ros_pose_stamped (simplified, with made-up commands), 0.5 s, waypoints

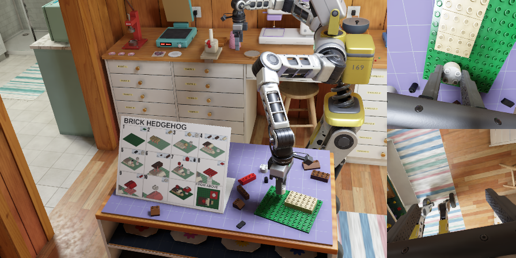R 488 -285 229, 0 0 -100, 0 -100 0, 110. L 198 636 70, -1 -1 -100, 26 97 -1, 30. Base. Camera 159 1707 1019, 25 -80 -55, -97 -25 -8
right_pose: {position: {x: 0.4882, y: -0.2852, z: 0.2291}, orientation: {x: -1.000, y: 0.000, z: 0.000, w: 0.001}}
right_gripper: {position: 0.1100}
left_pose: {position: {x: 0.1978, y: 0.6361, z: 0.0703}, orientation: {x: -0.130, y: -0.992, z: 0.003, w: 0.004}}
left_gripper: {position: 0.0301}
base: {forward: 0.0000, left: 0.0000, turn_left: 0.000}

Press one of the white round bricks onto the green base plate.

right_pose: {position: {x: 0.4883, y: -0.2849, z: 0.2290}, orientation: {x: -1.000, y: 0.000, z: 0.000, w: 0.000}}
left_pose: {position: {x: 0.2227, y: 0.6890, z: 0.0425}, orientation: {x: -0.146, y: -0.989, z: 0.001, w: -0.003}}
left_gripper: {position: 0.0000}
